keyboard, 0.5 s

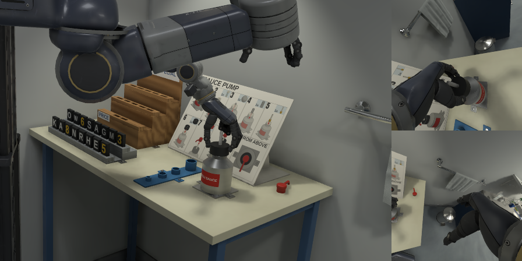R 182 154 1134, 0 100 0, 98 0 22, 96, tips 15 -12 123, 21 106 124, 4 106 125, -13 107 122, -28 104 102. L 109 447 1361, -1 100 0, -98 -1 21, 51, tips 15 -14 124, 24 -79 125, 6 -80 125, -10 -43 56, -22 -42 51. Base. Camera 589, 2 29 96, 100 -8 0

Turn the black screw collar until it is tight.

L> e41 x15
